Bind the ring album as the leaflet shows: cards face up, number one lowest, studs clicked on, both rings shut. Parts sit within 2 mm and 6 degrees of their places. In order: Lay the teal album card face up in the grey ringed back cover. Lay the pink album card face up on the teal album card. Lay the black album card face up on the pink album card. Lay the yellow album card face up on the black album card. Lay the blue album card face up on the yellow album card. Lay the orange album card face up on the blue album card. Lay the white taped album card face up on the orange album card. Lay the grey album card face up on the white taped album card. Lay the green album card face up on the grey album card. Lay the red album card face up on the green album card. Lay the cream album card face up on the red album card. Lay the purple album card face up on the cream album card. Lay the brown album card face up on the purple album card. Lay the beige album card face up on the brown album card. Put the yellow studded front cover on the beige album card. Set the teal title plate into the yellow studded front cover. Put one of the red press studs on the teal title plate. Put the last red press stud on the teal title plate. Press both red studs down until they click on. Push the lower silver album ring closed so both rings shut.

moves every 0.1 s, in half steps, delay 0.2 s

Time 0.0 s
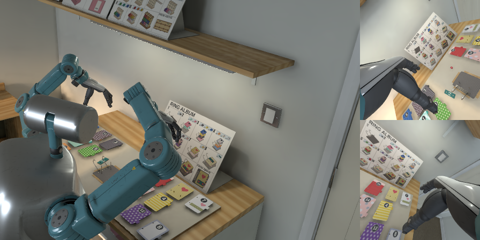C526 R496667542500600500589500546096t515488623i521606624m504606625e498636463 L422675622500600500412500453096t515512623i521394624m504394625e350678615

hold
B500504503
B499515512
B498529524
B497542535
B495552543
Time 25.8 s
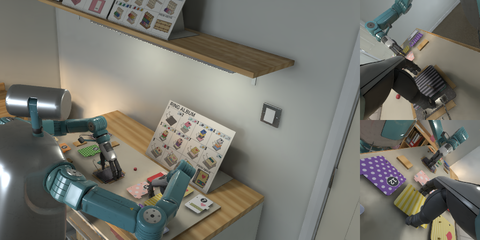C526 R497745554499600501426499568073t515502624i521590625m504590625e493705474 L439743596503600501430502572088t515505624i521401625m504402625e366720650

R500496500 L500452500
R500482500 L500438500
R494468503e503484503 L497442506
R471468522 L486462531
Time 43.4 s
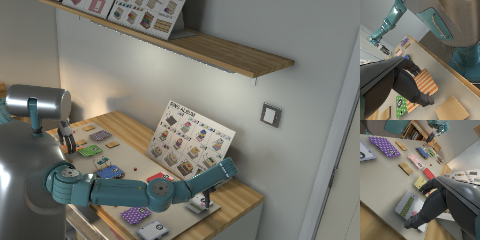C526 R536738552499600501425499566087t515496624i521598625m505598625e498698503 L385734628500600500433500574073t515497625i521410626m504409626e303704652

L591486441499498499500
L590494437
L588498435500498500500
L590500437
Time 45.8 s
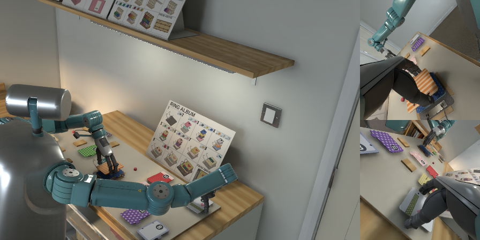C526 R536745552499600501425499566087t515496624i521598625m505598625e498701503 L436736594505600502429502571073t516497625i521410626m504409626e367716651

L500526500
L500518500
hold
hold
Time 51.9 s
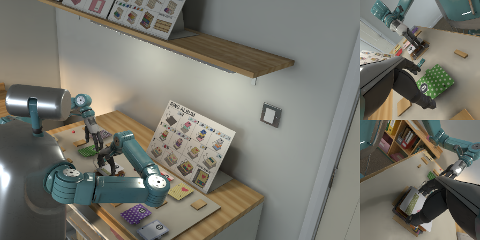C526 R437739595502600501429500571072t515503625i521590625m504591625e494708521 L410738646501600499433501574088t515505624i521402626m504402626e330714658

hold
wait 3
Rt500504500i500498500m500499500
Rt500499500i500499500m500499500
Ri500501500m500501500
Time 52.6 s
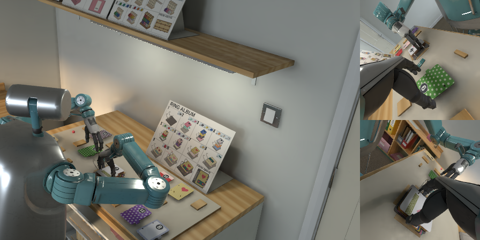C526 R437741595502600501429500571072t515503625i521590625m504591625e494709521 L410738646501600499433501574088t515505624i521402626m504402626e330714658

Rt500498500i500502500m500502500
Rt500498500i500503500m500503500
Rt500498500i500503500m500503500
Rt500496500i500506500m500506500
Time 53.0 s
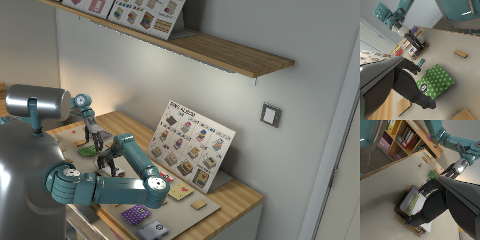C526 R437741595502600501429500571076t515501625i521592625m504592626e494709521 L410738646501600499433501574088t515505624i521402626m504402626e330714658

Rt500496500
hold
hold
R500488500
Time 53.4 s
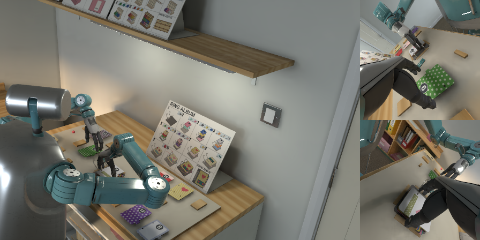C526 R437741595502600501429500571086t515497625i521598625m504597626e494709521 L410738646501600499433501574088t515505624i521402626m504402626e330714658

R500468500
R500452500
R499448501
R511462489
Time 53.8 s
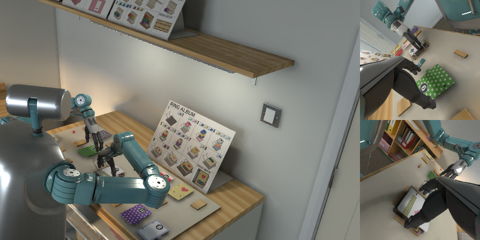C526 R437738595502600501429500571088t515496625i521599625m504598626e494707521 L411738646501600499433501574088t515505624i521402626m504402626e330714658

R531482466
R553498443499502501500
R564502429
R567504423e512496394
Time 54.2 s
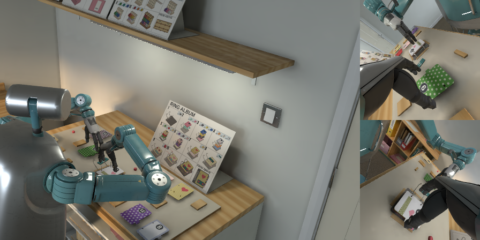C526 R440730592502600501429500571088t515496625i521599625m504598626e495703519 L410738646501600499433501574088t515505624i521402626m504402626e330714658

R567506420e504492390
R567506420e496492390
R564508417499502501500e486492391
R560510416e479488390
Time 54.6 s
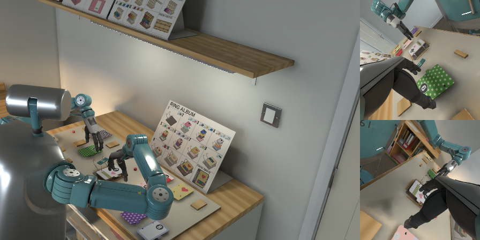C526 R454731576501600501430500571088t515496625i521599625m504598626e498703497 L410738646501600499433501574088t515505624i521402626m504402626e330714658

R558512414
R558512414
R558510414
R560510413499502501500
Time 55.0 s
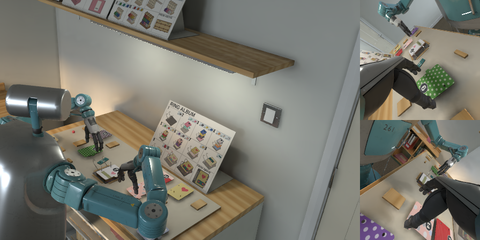C526 R467733558500600501431499572088t515496625i521599625m504598626e493701474 L410738646501600499433501574088t515505624i521402626m504402626e330714658

R560510413
R558510414
R558510414
R558512414
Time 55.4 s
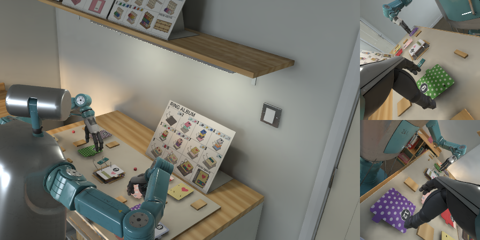C526 R479735540500600501431499573088t515496625i521599625m504598626e484695456 L410738646501600499433501574088t515505624i521402626m504402626e330714658

R558510414500502500500
R551508424
R539508443497502500500
R524506467
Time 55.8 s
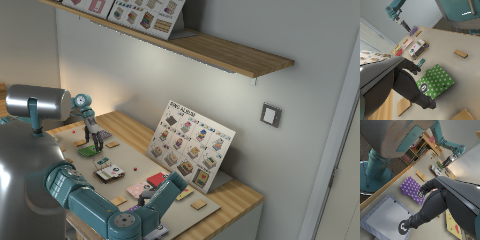C526 R491737522499600502432498573088t515496625i521599625m504598626e475688446 L410738646501600499433501574088t515505624i521402626m504402626e330714658

R511502486
hold
hold
hold
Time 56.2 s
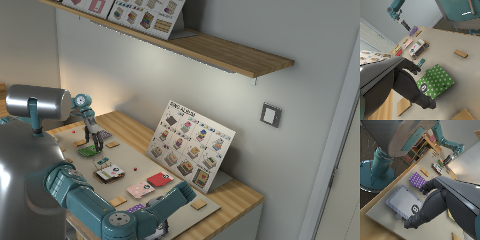C526 R497738514499600501432499574088t515496625i521599625m504598626e473686443 L411738646501600499433501574088t515505624i521402626m504402626e330714658

hold
hold
R499518501
R500532503
R499534501
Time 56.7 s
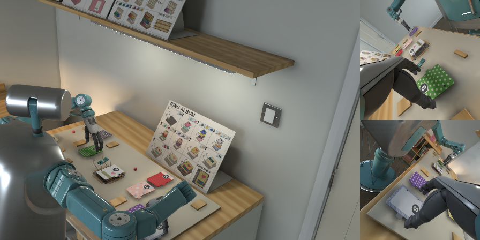C526 R497738514499600501432499574088t515496625i521599625m504598626e473686443 L410738646501600499433501574088t515505624i521402626m504402626e330714658

R500524500
R500512500
hold
hold
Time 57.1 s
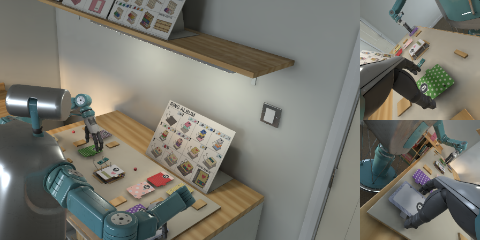C526 R497745514499600500432499574088t515496625i521599625m504598626e474686444 L410738646501600499433501574088t515505624i521402626m504402626e330714658

R501498499t500502500i500497500m500498500
R503498497t500508500i500491500m500492500
Rt500504500i500498500m500500499
Rt500505501i500497501m500499500
R500498500t500500499i500498500m500498500
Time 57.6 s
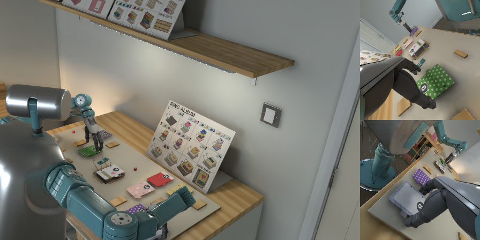C526 R497744514499600500432499574078t515500625i521593625m504594626e474686444 L410738646501600499433501574088t515505624i521402626m504402626e330714658

R500494500t500503500i500496500m500495501
R500482500m500495500
R496470504t500498500i500502500m500495500
R478472531t500502500i500499500m500500499
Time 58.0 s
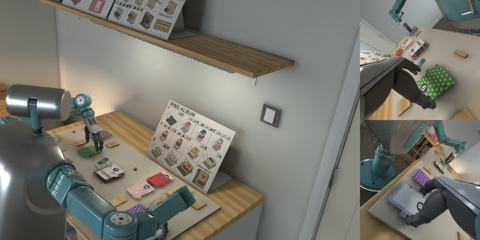C526 R497743514499600500432499574075t515502624i521591626m504592626e473686444 L411738646501600499433501574088t515505624i521402626m504402626e330714658

R457482561t500506500i500496500m500500499
R444488583500498500500t500507500m500501500
R437486593t500506500i500495500m500499500
R435486595t500506500m500498500
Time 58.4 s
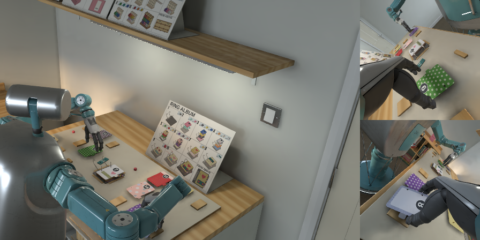C526 R491739522500600500432500574072t515503625i521591625m504590625e475687445 L410738646501600499433501574088t515505624i521402626m504402626e330714658

R435486595i499494500
R435486595501498501500t501506500e550536574
R435486595e549530584
R435486595
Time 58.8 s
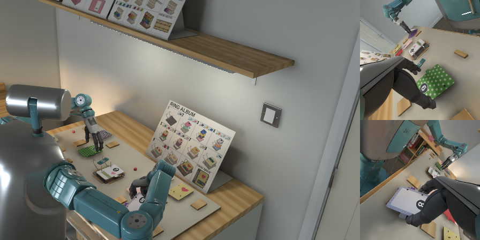C526 R478736542500600500432500573071t515504624i521591625m504589625e484695456 L411738646501600500433501574088t515505624i521402626m504402626e331714658

R435486595
R435486595
R436486594
R439488597503498500500e515506619
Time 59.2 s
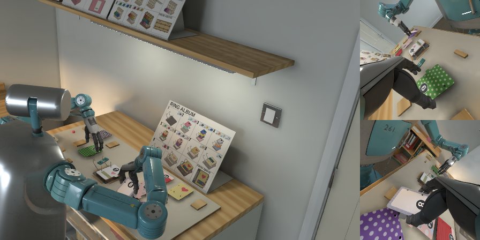C526 R464733562499600500431500572071t515504624i521591625m504588625e494702476 L411738646501600500433501574088t515505624i521402626m504402626e330714658

R442490600
R446492601
R447494600
R457494587
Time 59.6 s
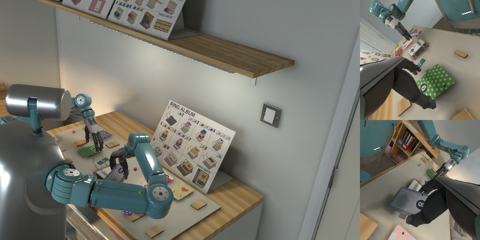C526 R451730583499600500430499572071t515504624i521591625m504588625e497704501 L411738646501600500433501574088t515505624i521402626m504402626e330714658

R465498567
R482508538
R494520514
R500516500500498500500
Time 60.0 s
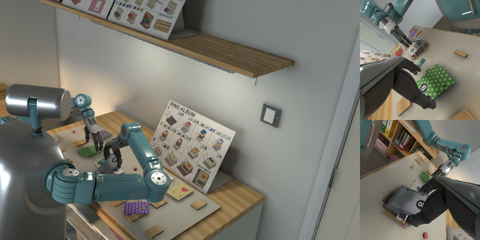C526 R443730599499600501430499572071t515504624i521591625m504588625e494703522 L410738646501600500433501574088t515505624i521402626m504402626e330714658

R501506499
hold
hold
hold
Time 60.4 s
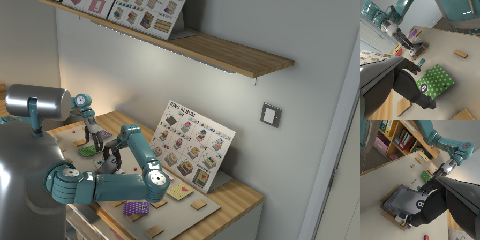C526 R442732600499600500430499571071t515504624i521591625m504588625e493705524 L410738646501600499433501574088t515505624i521402626m504402626e330714657

R501478499t499506500
R504458496
R517464477496502504500e511478480
R533488452492504509500e516492452
R550500429489504511500e518504425
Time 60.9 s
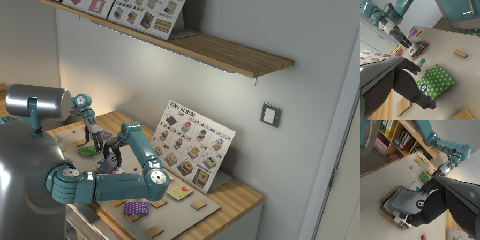C526 R443728599499600501430499571070t515504624i521591625m504588625e494703524 L410738646501600499433501574088t515505624i521402626m504402626e330714657

R558502414489502511500e515506411
R561500409487502510500
R563502407487502510500
R563502407486502511500
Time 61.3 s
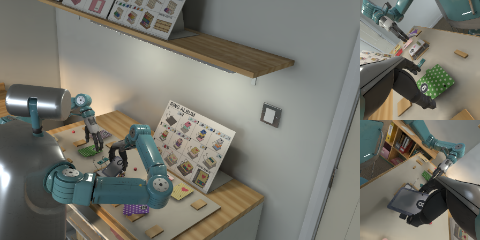C526 R452726586492600494432499573070t514504624i521591625m504588625e497702510 L411738646501600499433501574088t515505624i521402626m504402626e330714657

R563502407486502511500
R563502407487502510500
R563502407487504510500
R563502407486504511500
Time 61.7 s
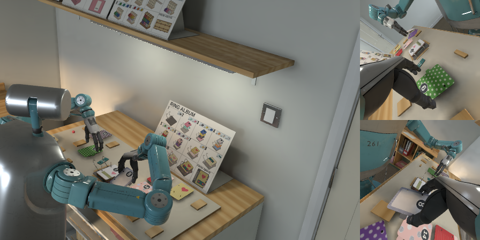C526 R464727566485598486433500574070t514504624i521591625m504588625e497703490 L410738646501600499433501574088t515505624i521402626m504402626e330714657

R564502409486502511500t502505501i500494501
R564502409487502510500e480482438
R563502407487502510500e481480448
R563502407487502510500e483484458
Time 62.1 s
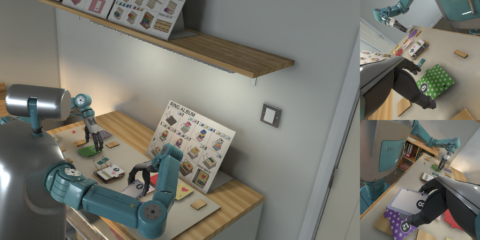C526 R477727547477595479435501576071t514504624i521591625m504588625e493701474 L410738646501600499433501574088t515505624i521402626m504402626e330714657

R564504409487502510500
R563512410487502510500
R557526416487502510500
R539552443489502509500
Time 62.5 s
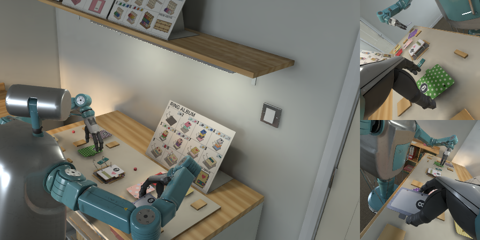C526 R490727527469591472436502577071t515504625i521591626m504588625e489698464 L411738646501600499433501574088t515505624i521402626m504402626e330714658

R520572474490502507500
R507568493t500506500
R503550500
R500532500
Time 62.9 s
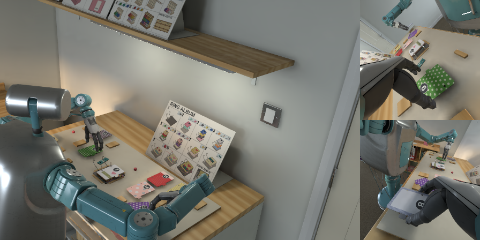C526 R498736515462586466437503578071t515504625i521591626m504588625e488699462 L410738646501600499433501574088t515505624i521402626m504402626e330714658

R500522500
R500512500499500499500
hold
hold
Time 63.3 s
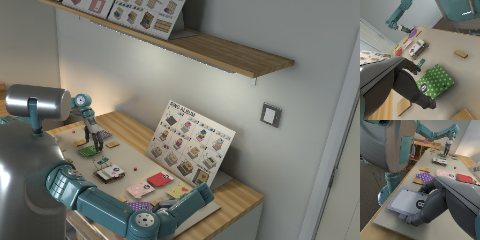C526 R498743515462586466437503578070t515504625i521591626m505588624e488701462 L410738646501600499433501574088t515505624i521402626m504402626e330714658

R501506496499500499500t500503500i500497500m499500501
R501502496500502500500t500501500i499500500m499500500
R501500496t500499500i500501500m500501500
Rt500498500i500502500m500502500
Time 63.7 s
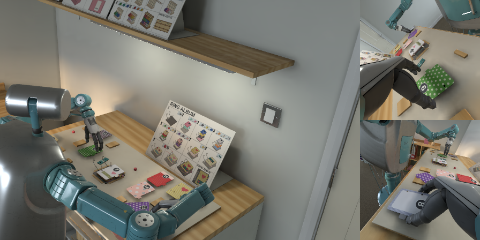C526 R498744515462586466437502578071t515504624i521591626m506588624e488701462 L410738646501600499433501574088t515505624i521402626m504402626e330714658

R500500500t500497500i500502500m500502500
Rt500497500i500503500m500503500
Rt500494500i500506500m500510501
R500500500501498499500i500504500m499512501
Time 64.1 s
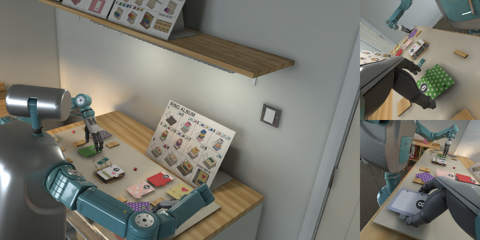C526 R499743514461586467438502578075t515502624i521593625m505589624e488700462 L411738646501600499433501574088t515505624i521402626m504402626e330714658

R499496499511498489500m498511501
R494494497518496479500m498509501
R493490496524496473500m499504500
R493486496527496473500m500497500
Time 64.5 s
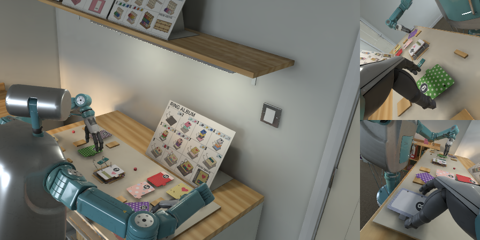C526 R499743515464588469437502578088t515496624i521598625m505599625e487699460 L411738646501600499433501574088t515505624i521402626m504402626e330714658

R491484494528496474500m500495500
R491482494527496476500
R493484493525496474500
R494488494524496476500
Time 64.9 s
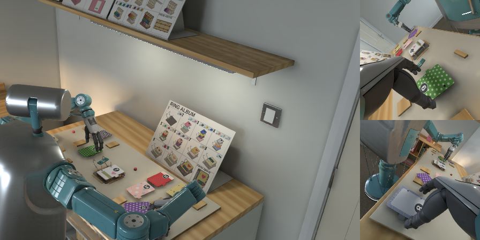C526 R498741514483597485435500576089t515496624i521598625m504600625e480692451 L411738646501600499433501574088t515505624i521402626m504402626e330714658

R496494496515498484500
hold
hold
hold
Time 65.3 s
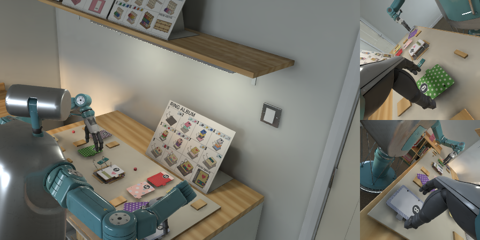C526 R497739514500600500433500574088t515496624i521598625m504599625e473685443 L410738646501600499433501574088t515505624i521402626m504402626e330714658

hold
R501516501501500501500
R504530501501502501500
R503532500
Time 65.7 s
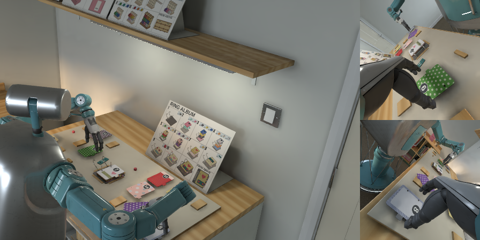C526 R497739514500600501433499574088t515496624i521598625m504599625e473685443 L410738646501600499433501574088t515505624i521402626m504402626e330714658

R500522500
R500512500
hold
hold
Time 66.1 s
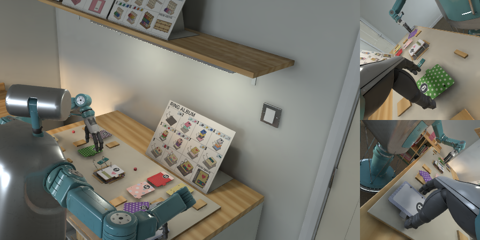C526 R497744514499600501434498575088t515496624i521598625m504599625e473686444 L410738646501600499433501574088t515505624i521402626m504402626e330714658

hold
Rt500505500i500495500m500495500
R500498500t500511500i500489500m500489500
Rt500503500i500499500m500499500
Rt500506500i500497500m500498500
hold
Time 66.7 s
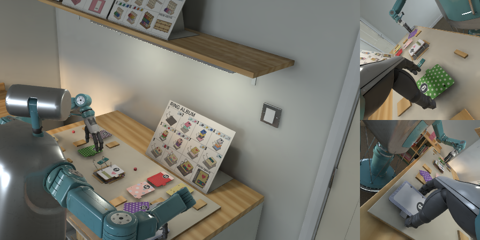C526 R498745514499600501434499575078t515500625i521593626m504594625e473686444 L411738646501600499433501574088t515505624i521402626m504402626e330714658

R500496500t500506500i500495500m500497500
R500482500t500505500m500497500
R499466501t500506500i500496500
R486456517i500496500m500497500
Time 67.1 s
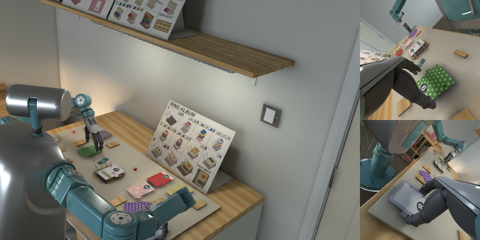C526 R498744514499600501434499575073t515504624i521592625m504593625e473686444 L411738646501600499433501574088t515505624i521402626m504402626e330714658

R474452538
R457460561500498500500
R447472577
R442486586500498500500
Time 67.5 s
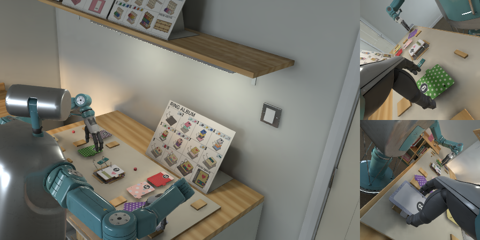C526 R495736518499600501434499575073t515504624i521591625m504592625e474686444 L410738646501600499433501574088t515505624i521402626m504402626e330714658

R439494588
R437498590
R439498588501498501500e547536569
R439496588e546532576
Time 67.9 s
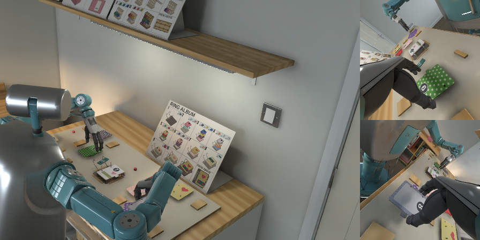C526 R483732535500600500433499574073t515504624i521591625m504592625e481692452 L410738646501600500433501574088t515505624i521402626m504402626e330714658

R439496588e543532587
R439498588500498500500e541530596
R439498588
R439496588
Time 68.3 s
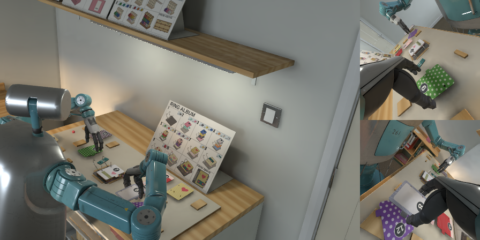C526 R470731553499600501432499573073t515504624i521591625m504592625e491700468 L410738646501600500433501574088t515505624i521402626m504402626e330714658

R440496590503498500500
R444496591
R447496594
R450494594
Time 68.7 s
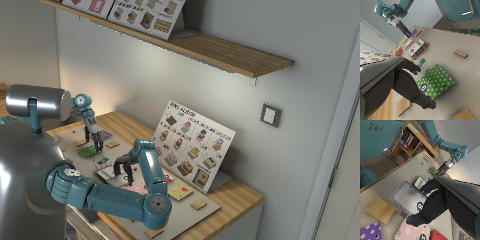C526 R457731572499600500431499572073t515504624i521591625m504592625e497704492 L410738646501600500433501574088t515505624i521402626m504402626e331714658

R452492592501498501500e486494603
R458494580
R468498564
R485510536
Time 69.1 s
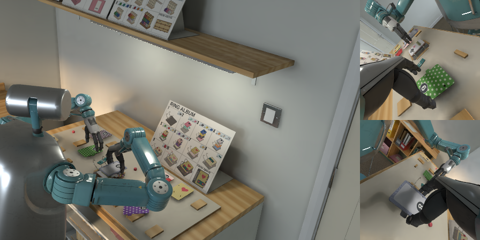C526 R447730591499600500430499572073t515504624i521591625m504592625e496705515 L411738646501600500433501574088t515505624i521402626m504402626e330714658

R496518513
R500516500
hold
hold
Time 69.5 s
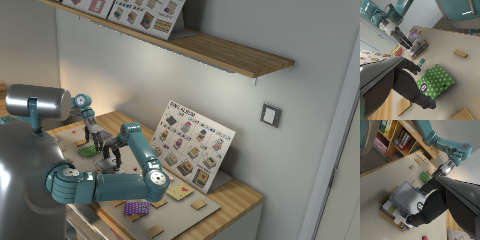C526 R442731600499600501430499571073t515504624i521591625m504592625e493705524 L411738646501600499433501574088t515505624i521402626m504402626e330714658

hold
R504502499 L501516501
R506506500499500499500 L501530501
R503510500 L500532500
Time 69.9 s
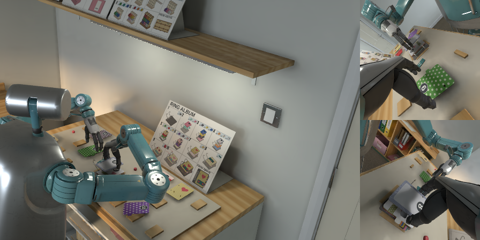C526 R442732600499600501430498572073t515504624i521591625m504592625e493706524 L411739646501600500433501574088t515505624i521402626m504402626e330714658

R500510500 L500522500
R500512500 L500512500
R501514499
R500518500 L500500500
